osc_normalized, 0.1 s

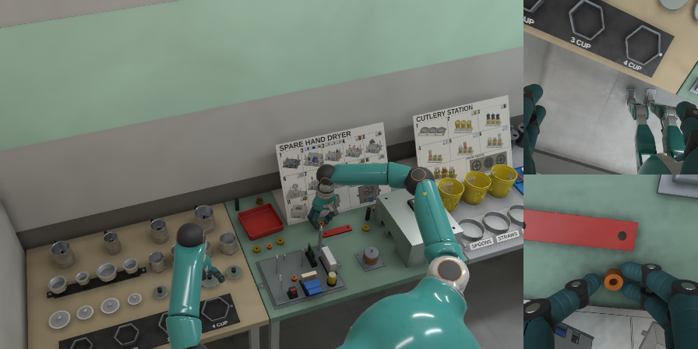R 594 -256 878, 0 1 -100, 18 98 1, 20, tips 0 -18 145, 12 18 147, -12 18 147. L 484 328 1085, 0 0 -100, 0 -100 0, 126, tips 0 75 145, 12 -74 147, -12 -74 147. Base. Camera -331 736 2346, 58 -45 -68, -62 -78 -1

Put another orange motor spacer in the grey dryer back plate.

[0.000, 0.000, 0.000, 0.000, 0.000, 0.000, 0.79, 0.000, 0.037, -0.003, 0.000, -0.031, -0.002, 0.000, -0.036, -0.003, 0.000, 0.000, 0.000, 0.000, 0.000, 0.000, -1.00, 0.000, 0.000, 0.000, 0.000, 0.000, 0.000, 0.000, 0.000, 0.000, 0.000, 0.000, 0.000]
